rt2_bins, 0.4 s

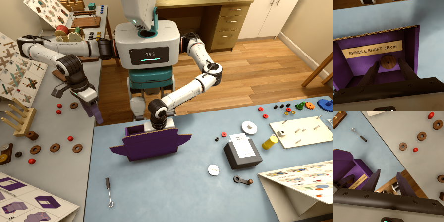R 430 -282 160, 17 1 -98, -71 -69 -13, 60. L 541 0 18, 14 1 -99, -5 100 0, 70. Base. Camera 880 -28 771, -58 9 -81, 15 99 1

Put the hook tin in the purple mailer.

0 128 128 128 128 128 128 135 126 128 147 128 128 128 115 128 128 128
